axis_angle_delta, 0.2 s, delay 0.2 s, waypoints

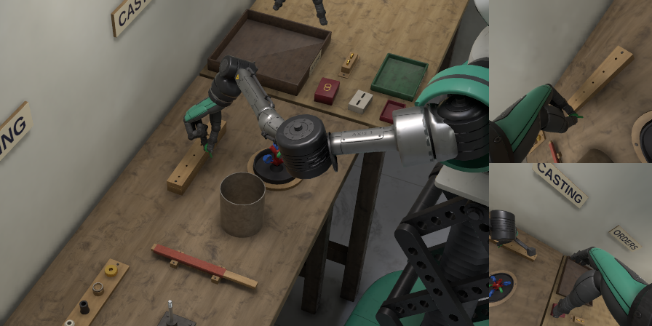R 494 -54 1167, 0 0 -100, 100 0 0, 96, tips 15 -12 123, 21 106 124, 4 106 125, -13 107 122, -28 104 102. L 589 197 903, -28 30 -91, -96 -13 25, 0, tips 15 -40 125, 17 -50 125, 6 -44 69, -9 -40 61, -21 -40 55. Camera -174 1348 2227, 35 -61 -71, -86 -51 2

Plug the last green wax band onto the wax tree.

right position: 0.0 0.0 0.1; rotation: -0.68 0.73 0.01 0.2
left position: -4.6 -7.0 1.7; rotation: -0.19 0.98 -0.01 16.9; gripper: 0.1; thumb: 0.1 -0.9 -0.2; index: 0.1 0.9 -0.3; middle: 0.0 0.0 -0.4; ring: 0.0 0.0 -0.1; little: 0.0 -0.1 -0.3
